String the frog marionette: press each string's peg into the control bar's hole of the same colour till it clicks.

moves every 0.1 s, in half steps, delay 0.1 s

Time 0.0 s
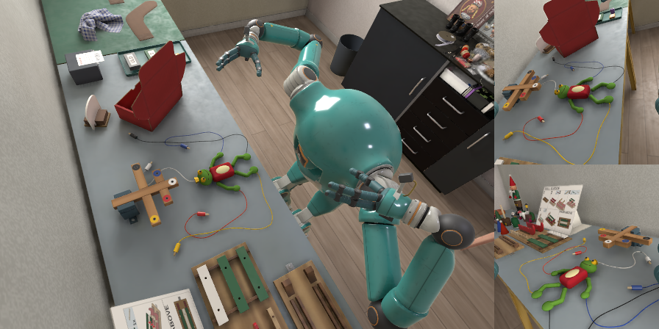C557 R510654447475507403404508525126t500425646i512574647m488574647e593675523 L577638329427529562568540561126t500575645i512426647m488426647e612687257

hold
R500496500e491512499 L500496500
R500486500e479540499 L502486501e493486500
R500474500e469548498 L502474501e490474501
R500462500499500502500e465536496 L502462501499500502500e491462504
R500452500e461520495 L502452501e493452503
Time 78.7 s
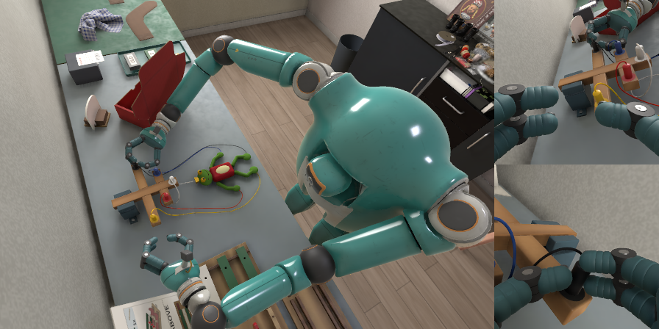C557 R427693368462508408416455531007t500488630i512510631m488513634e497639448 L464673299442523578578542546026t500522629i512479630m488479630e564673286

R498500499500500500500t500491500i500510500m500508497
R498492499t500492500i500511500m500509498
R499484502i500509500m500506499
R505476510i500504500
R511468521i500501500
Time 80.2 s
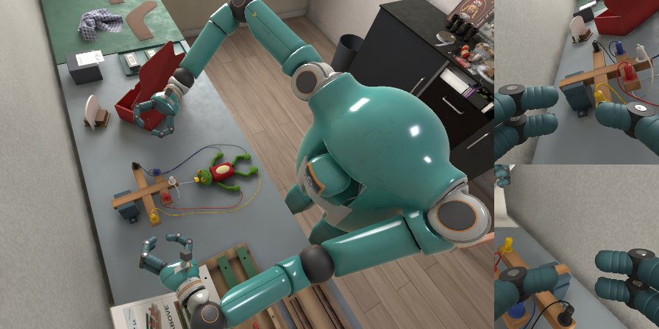C557 R439662380461510408415459532026t500478630i512521631m488521630e510608461 L464672299442523578578543546026t500522629i512479630m488479630e564672286

hold
R500500500
hold
hold
hold
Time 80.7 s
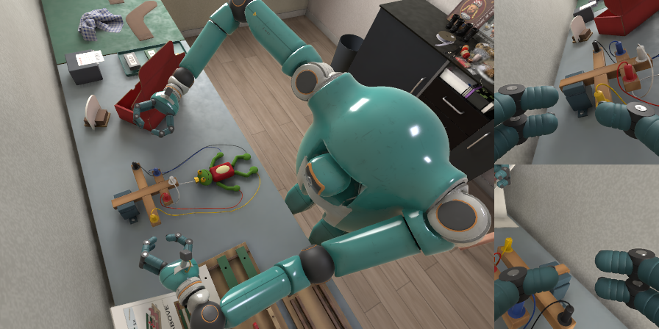C557 R439662380461510408415459532026t500478630i512521631m488521630e510608461 L464672299442523578578543546026t500522629i512479630m488479630e564672286

hold
hold
hold
hold
hold
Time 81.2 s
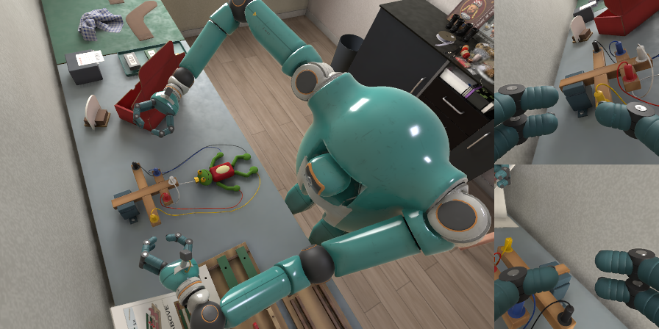C557 R439662380461510408415459532026t500478630i512521631m488521630e510608461 L464672299442523578578543546026t500522629i512479630m488479630e564672286

done
